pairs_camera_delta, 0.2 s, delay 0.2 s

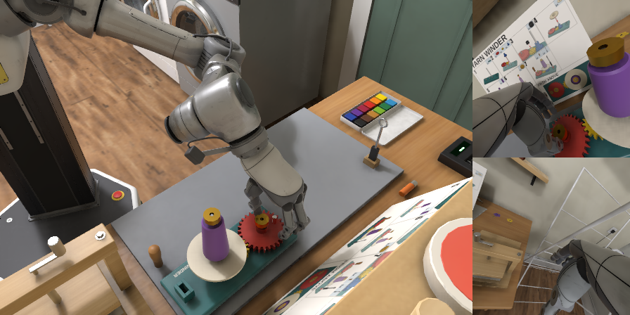R -483 68 462, 3 70 71, 27 68 -68, 104, tips 9 -10 133, 25 112 135, 7 113 135, -11 113 131. L 66 114 695, 4 70 71, -78 -43 46, 46, tips 13 -14 135, 26 -76 136, 6 -76 135, -11 -43 71. Camera 651, -3 -70 -71

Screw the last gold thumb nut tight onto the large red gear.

R: position x=+2 y=+1 z=+0 rotation rx=+0.0 ry=+0.0 rz=+0.1 | L: position x=-34 y=-15 z=+18 rotation rx=-0.1 ry=+0.2 rz=+0.1 grip=-14 thumb thumb_x=+2 thumb_y=-13 thumb_z=+0 index index_x=+0 index_y=+0 index_z=+0 middle middle_x=+0 middle_y=-1 middle_z=+0 ring ring_x=+0 ring_y=-1 ring_z=+0
